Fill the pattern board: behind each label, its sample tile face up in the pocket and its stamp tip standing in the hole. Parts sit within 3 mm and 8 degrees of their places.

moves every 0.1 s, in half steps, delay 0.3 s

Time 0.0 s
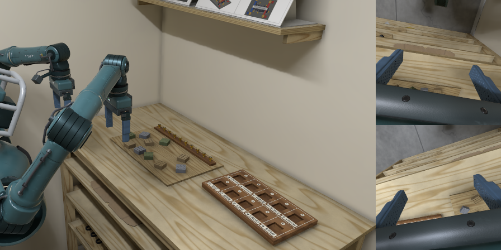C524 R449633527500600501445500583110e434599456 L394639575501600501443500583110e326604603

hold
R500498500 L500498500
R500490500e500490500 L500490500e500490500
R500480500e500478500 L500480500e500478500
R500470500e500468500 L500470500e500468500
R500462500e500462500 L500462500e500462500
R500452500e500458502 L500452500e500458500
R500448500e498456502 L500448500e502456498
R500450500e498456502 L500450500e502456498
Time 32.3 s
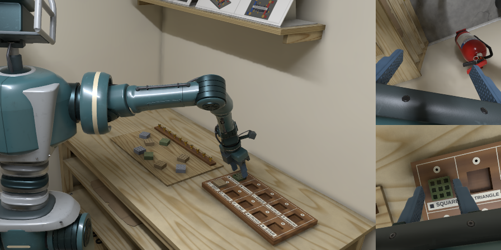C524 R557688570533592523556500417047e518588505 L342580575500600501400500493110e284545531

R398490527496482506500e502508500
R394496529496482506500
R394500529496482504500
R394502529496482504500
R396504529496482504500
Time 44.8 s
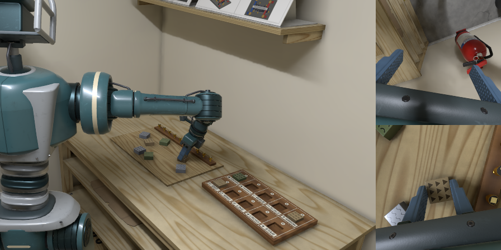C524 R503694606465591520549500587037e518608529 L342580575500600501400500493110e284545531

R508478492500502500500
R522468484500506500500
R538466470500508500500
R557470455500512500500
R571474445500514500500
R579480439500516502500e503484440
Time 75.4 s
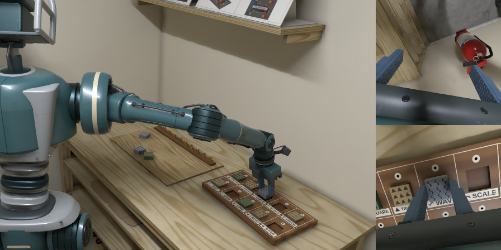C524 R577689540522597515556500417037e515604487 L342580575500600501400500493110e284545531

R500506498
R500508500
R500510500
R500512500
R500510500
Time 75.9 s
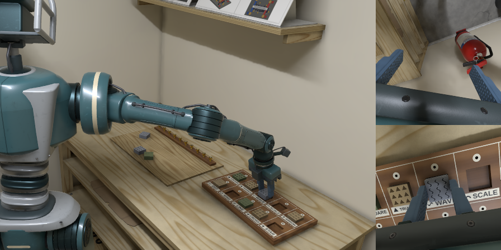C524 R577691540522596515556500417037e515604487 L342580575500600501400500493110e284545531

hold
hold
hold
R500500500500500500511
hold
hold
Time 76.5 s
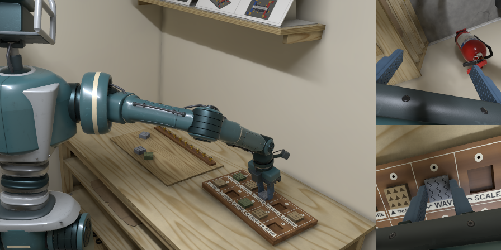C524 R577693540522597515556500417037e515605488 L342580575500600501400500493110e284545531

hold
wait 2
R500486500
R496472502
R480464512500496500500
R462464524500490500500
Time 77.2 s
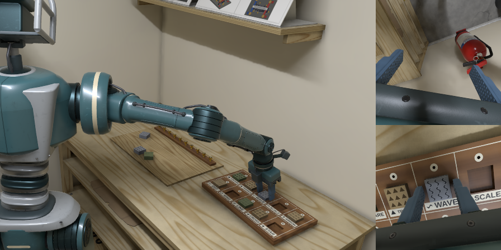C524 R577693540522596515555500417048e515605488 L342580575500600501400500493110e284545531

R442470537500482498500e488482476
R423476547502478498503e488486476
R413482555504476498500e492488484
R407486557502474498500e496486494
R405490559502474498500e500490502
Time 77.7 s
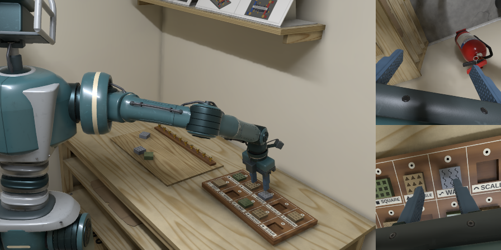C524 R570685545521596516561500421048e513601484 L342580575500600501400500493110e284545531

R403494561504474498500e502498504
R405494559504474498500e504500508
R405496559504474498500e508502518
R405498559502474498500e512506526
R403500561504474500500
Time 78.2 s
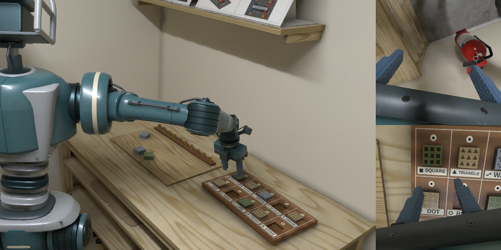C524 R546681559520595523577500437051e512598482 L342580576500600501400500493110e284545531

R405502561504472500500
R405504559504472500500
R405504559504474498500
R405504559504474498500
R405506559504474500500
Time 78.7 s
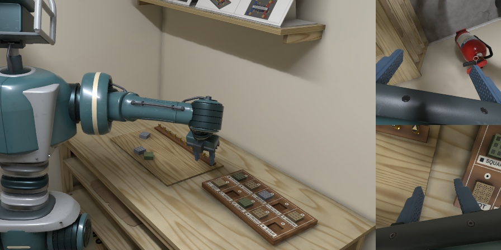C524 R521681575515594530590500457051e515599489 L342580575500600501400500493110e284545531

R405508559504474500500
R405508559504474500500
R407510557504474500500
R411512555504474500500
R417514551504476500500
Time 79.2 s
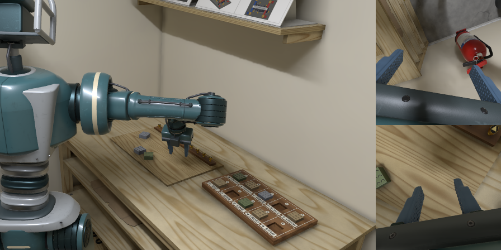C524 R496682591508593536598500479051e519603507 L342580575500600501400500493110e284545531

R429516545504480500500
R442518535502484502500e489510564
R460518524502490502500
R476516516502494500500
R488512506
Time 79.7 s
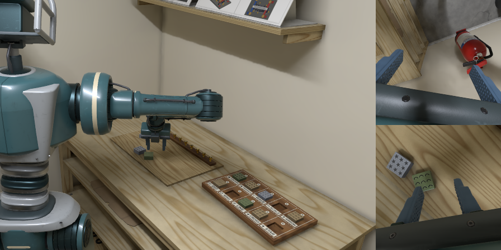C524 R474686605500592540600500501051e519608529 L342580576500600501400500493110e284545531

R498504502500498500500
hold
hold
R498512500
R498524500
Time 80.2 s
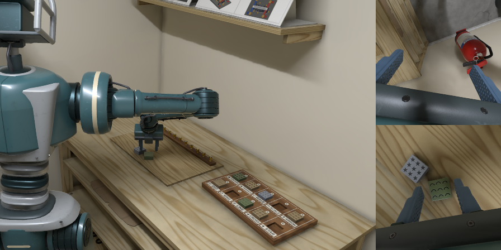C524 R468689609497591541600500507051e517609536 L342580576500600501400500493110e284545531

R498528498
R500522500500500500469
R502514500
R500506500
hold
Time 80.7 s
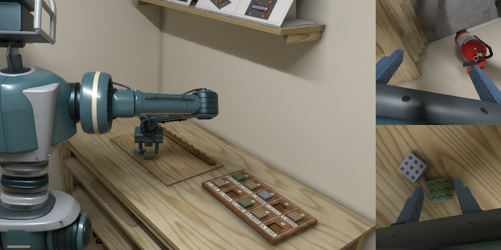C524 R468693609497591540600500507051e516610537 L342580576500600501400500493110e284545531

hold
R500502500
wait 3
R504490498500502500500
R510478492500504500500
R528468482502506500500
R546468471500510500500
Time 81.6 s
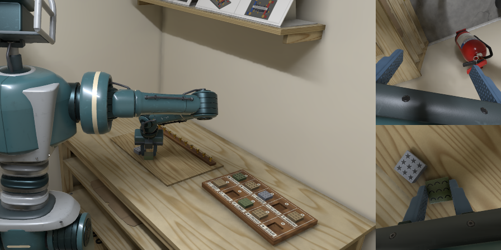C524 R468695608497591540600500507036e516611538 L342580575500600501400500493110e284545531

R565472457500516500500
R577476447500520500500
R587482441500522500500
R591484439500524500500e501480400
R593486437500524500500
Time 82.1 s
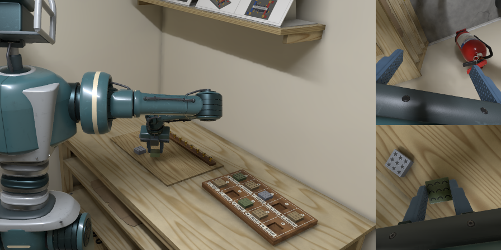C524 R477688602500591541600500499036e519607526 L342580575500600501400500493110e284545531

R591488437500524500500
R593492435498524500500
R595492437500524500500
R595494437500524500500e477482430
R595494437500524498500e477484440
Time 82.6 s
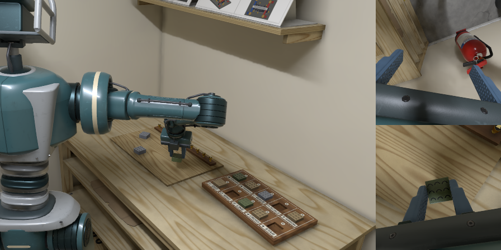C524 R500684586509591540598500478036e518601500 L342580575500600501400500493110e284545531

R593496437500524498500e477486448
R595498435498524500500e479486456
R595498435498524500500
R595498437500524500500
R595502435500524498500
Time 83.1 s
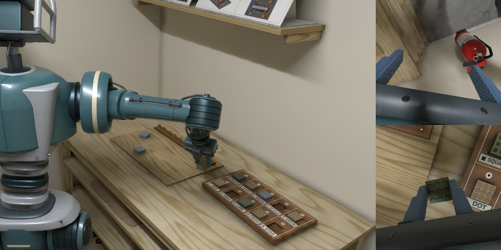C524 R525682569517591537591500458036e513596483 L342580575500600501400500493110e284545531

R595502435500522498500e488502480
R595504435500522500500e492506486
R595504435500524500500e496514490
R595504437500524498500
R593508437500524498500
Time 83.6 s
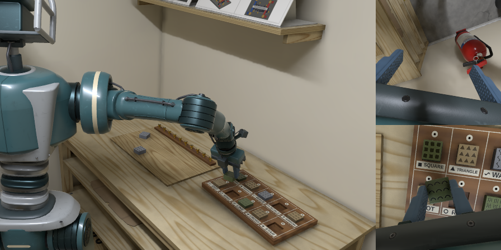C524 R550682552525591532580500440036e508594476 L342580576500600501400500493110e284545531

R589512439500524500500
R585514443498522500500
R573516451498518500500e510532514
R556518461500514498500
R538520472500510498500
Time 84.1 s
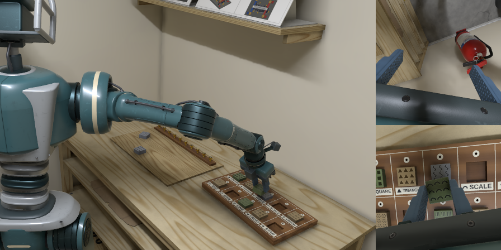C524 R574684536531591527565501424036e509598475 L342580575500600501400500493110e284545531

R524518484
R512512494500504500500
hold
hold
hold
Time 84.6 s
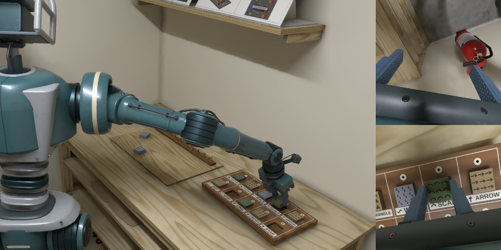C524 R587689527534591523556500417036e511605479 L342580575500600501400500493110e284545531

R498502500
R498504498
R498506498
R500506498
R500508500
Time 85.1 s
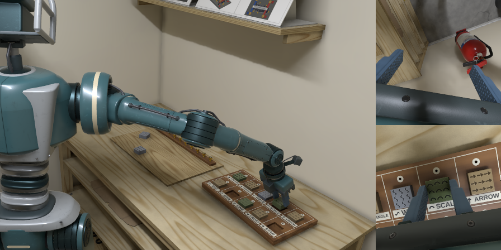C524 R587689526534591522555500417036e511605479 L342580575500600501400500493110e284545531

R500510500
R500510502
R500508500
hold
R500502500
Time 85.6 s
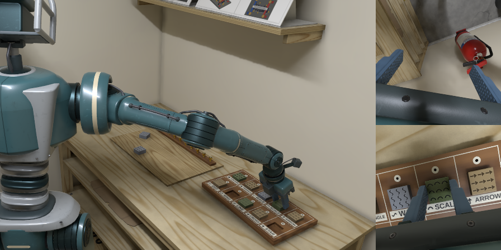C524 R587692526534591522555500417036e511606479 L342580575500600501400500493110e284545531

hold
hold
R500500500500500500511
hold
hold
hold
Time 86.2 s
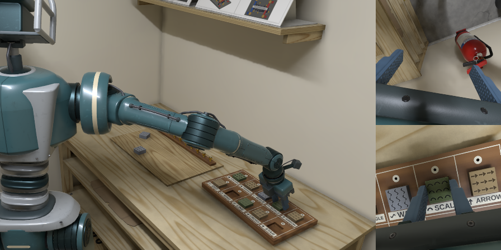C524 R587693526534591522555500417036e511607480 L342580575500600501400500493110e284545531

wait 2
R500484500
R496470504
R482462518500498500500
R466462534500494500500
R447466553500492500500e494466492
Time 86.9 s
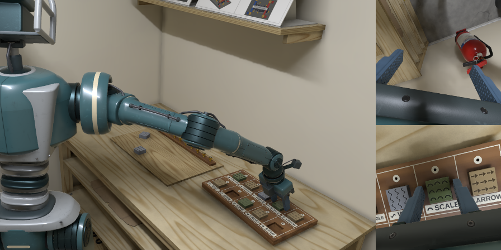C524 R587691526534591523555500417047e511606479 L342580575500600501400500493110e284545531

R433472567500492500503e496464498
R423478579500490500500e500468506
R421484581500490500500e504472514
R419488583500490502500e508482520
R419490583500490502500e510492522
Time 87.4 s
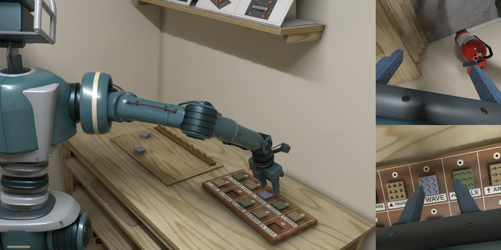C524 R577682536533591524559500419050e510597478 L342580575500600501400500493110e284545531

R419492583500488500500
R419496581500488500500
R419496583500490500500
R419498583500490500500
R419498583500490500500
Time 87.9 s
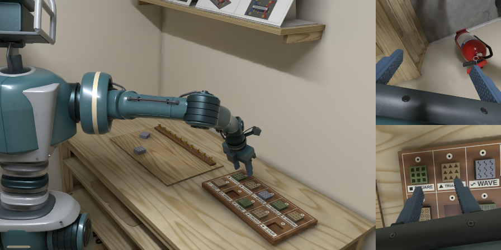C524 R556679558531591527566500425050e512593483 L342580575500600501400500493110e284545531

R419498583500488502500e519526554
R419500583500488502500
R419500583502490500500
R417502583502490500500
R419502581500490500500
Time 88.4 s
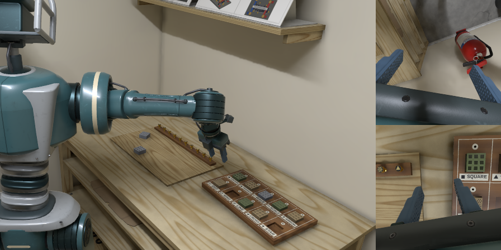C524 R535678580528591529573500432050e517596495 L342580575500600501400500493110e284545531

R419504581500488500500
R421504583500488500500
R421504583500490500500
R419504583500490500500
R419506581500490500500
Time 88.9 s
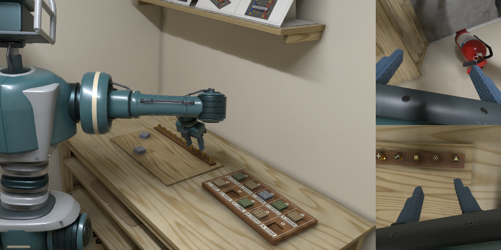C524 R513679601525591532579500439050e520603515 L342580575500600501400500493110e284545531

R419508581500488500500e471522596
R419508583502488500500
R421508583502490500500
R419512583500490500500
R419512583500490500500
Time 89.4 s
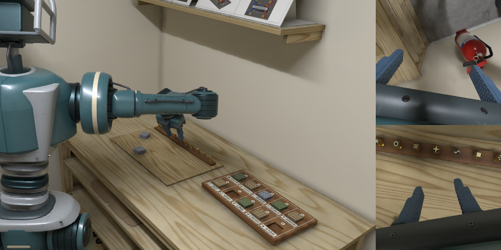C524 R492680623521592534585500447050e515610540 L342580575500600501400500493110e284545531

R423514579500490500500
R427516573502490500500
R437518563502490500500e443512557
R449520551e449510545
R468520536500496500500e462508532
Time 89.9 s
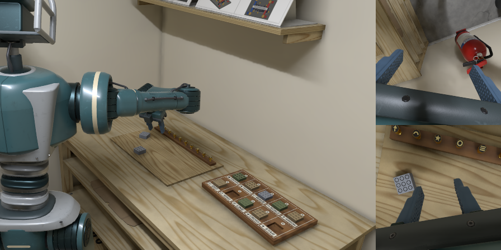C524 R472683644518592536589500455050e502616563 L342580576500600501400500493110e284545531

R480520522500496500500
R492512510
hold
R500500500
hold
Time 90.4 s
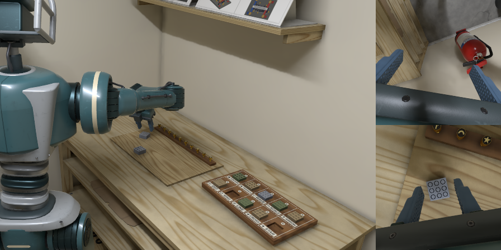C524 R460688656516592537592500460050e490619574 L342580576500600501400500493110e284545531

R500502500
R498512498
R498522498
R500526498
R500522498500500500469
R500514500
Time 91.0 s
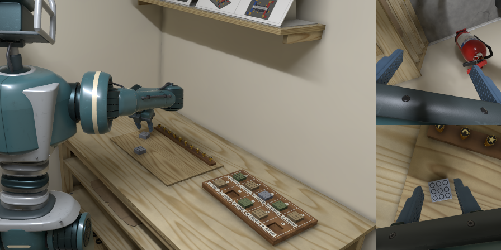C524 R459690657516591537592500460050e489620575 L342580575500600501400500493110e284545531

R500508500
hold
hold
hold
hold
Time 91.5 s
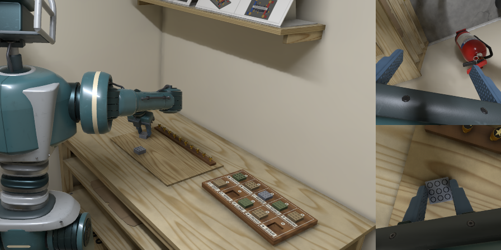C524 R459694657516591537592500460037e488622575 L342580575500600501400500493110e284545531

hold
R504490496
R508478488
R522468474500504500500
R535470456500506500500
R549472439500510500500
R559476425500512502500
R565480417500512500500
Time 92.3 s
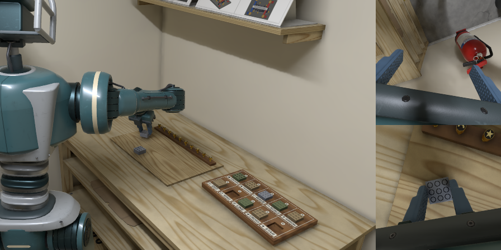C524 R461691654517591537592500460036e492620573 L342580576500600501400500493110e284545531

R569484413498512500500
R569488411498514500500
R571490411498514500500
R571492411500514500500
R571492411500512500500
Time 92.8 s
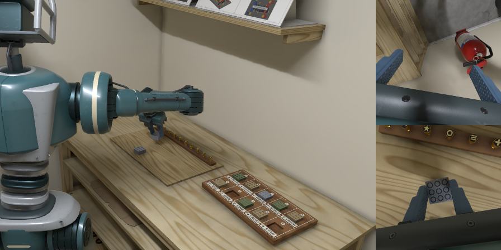C524 R476685635520591536587500451036e507615555 L342580575500600501400500493110e284545531

R569494411500512500500
R569496411498514500500
R571496411498514500500
R571498411498514500500
R569498411500512500500e501470404
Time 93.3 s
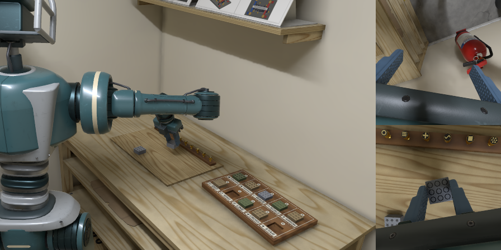C524 R495682611524591534581500441036e518608531 L342580575500600501400500493110e284545531

R569500411500512500500e493474406
R569500413500514500500
R571502413500514500500
R571504413500514500500
R571504411498514500500e477470430
